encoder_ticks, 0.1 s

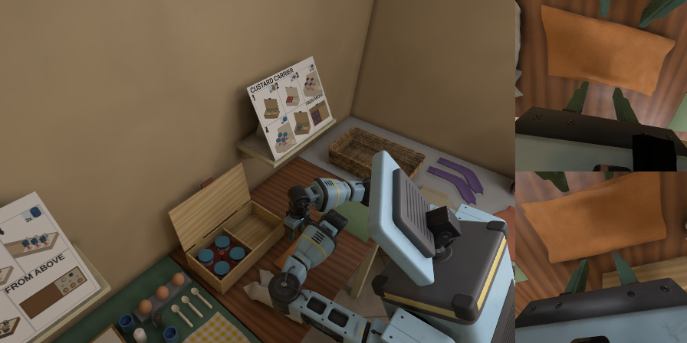R joints 117 6 -81 66 -96 97 60, 587 -13 68, -4 0 -100, 2 100 0, 46. L joints 115 14 -82 105 75 -98 88, 467 -4 68, 18 0 -98, -2 -100 0, 45. Torso joints 337. Base. Camera 132 733 1141, 51 -57 -65, -74 -67 0
3383,2118,1130,2794,956,3155,2727,46,3354,2203,1117,3244,2898,934,3051,45,337,0,0,2048

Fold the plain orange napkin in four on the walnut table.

3382,2114,1130,2789,955,3153,2727,46,3354,2200,1117,3240,2896,936,3051,45,337,0,0,2048
